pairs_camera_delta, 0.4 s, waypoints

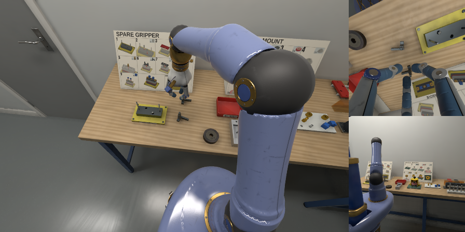R 20 -95 668, 0 55 84, -54 -71 46, 22, tips 0 -19 146, 17 9 146, -17 9 147. Base. Head 19 57. Camera 663, 0 -55 -83

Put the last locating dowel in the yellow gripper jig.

position x=+161 y=-11 z=-6 rotation rx=-0.1 ry=+0.3 rz=+0.4 grip=-1 thumb thumb_x=+0 thumb_y=+0 thumb_z=+0 index index_x=+0 index_y=+0 index_z=+0 middle middle_x=+0 middle_y=+0 middle_z=+0 | base forward=+0 left=+0 turn_left=+0.0
